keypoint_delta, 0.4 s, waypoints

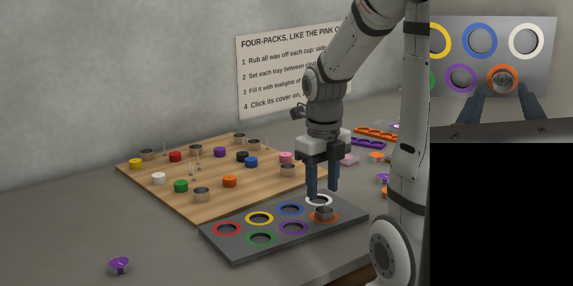R 195 448 908, 0 100 0, 85 0 53, 47. Base. Camera 529, -2 35 94, 100 6 0

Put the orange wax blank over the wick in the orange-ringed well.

R394494605499500500499500500 B500500500
